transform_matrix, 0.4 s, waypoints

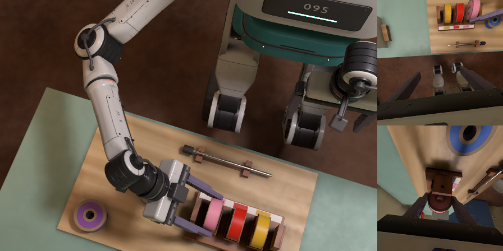R 544 -114 94, 6 70 -71, -100 9 0, 75. L 323 72 244, 0 0 -100, 0 -100 0, 128. Camera 745 -121 1272, -32 -7 -95, -23 97 0
right matrix: -0.061 -0.996 0.061 0.544 -0.707 0.086 0.702 -0.114 -0.705 -0.001 -0.710 0.094; gripper: 0.075
left matrix: 1.000 0.002 -0.001 0.323 0.002 -1.000 -0.001 0.072 -0.001 0.001 -1.000 0.244; gripper: 0.128

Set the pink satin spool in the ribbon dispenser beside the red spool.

right matrix: -0.061 -0.996 0.061 0.543 -0.707 0.086 0.702 -0.113 -0.705 0.000 -0.709 0.091; gripper: 0.070
